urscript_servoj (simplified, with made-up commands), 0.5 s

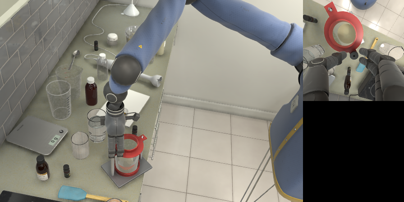R joints 110 7 -111 92 -71 19 65, 759 120 1088, 0 1 -100, -34 94 1, 35, tips 0 -31 176, 15 25 177, -15 28 178. Torso joints 773. Base. Camera 559 892 2022, 8 -75 -66, -98 -18 8
servoj([1.9286, 0.1264, -1.9373, 1.6109, -1.2307, 0.3396, 1.1306])
rq_move(197)
set_thumb([0.000, -0.031, 0.176])
set_index([0.015, 0.025, 0.177])
set_middle([-0.015, 0.028, 0.178])
set_torso([0.773])
set_base([0.000, 0.000, 0.0000])

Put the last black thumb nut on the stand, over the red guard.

servoj([1.9880, 0.1185, -1.9675, 1.6142, -1.2009, 0.3985, 1.1399])
rq_move(192)
set_index([0.015, 0.028, 0.178])
set_middle([-0.015, 0.029, 0.178])
